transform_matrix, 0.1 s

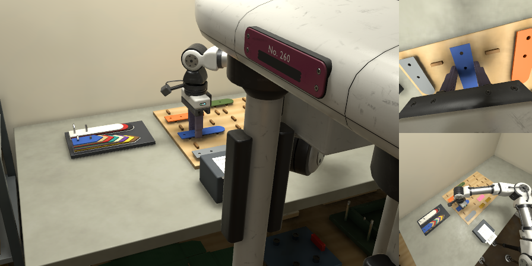R 738 -16 31, -1 0 -100, 100 -1 -1, 39. Base. Camera -343 438 620, 82 -35 -45, -39 -92 1
matrix: 0.014 1.000 -0.008 0.738 1.000 -0.014 -0.002 -0.016 -0.003 -0.008 -1.000 0.031; gripper: 0.039
base: 0.000 0.000 0.000

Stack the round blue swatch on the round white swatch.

matrix: 0.014 1.000 -0.007 0.739 1.000 -0.014 -0.003 -0.015 -0.003 -0.007 -1.000 0.045; gripper: 0.029
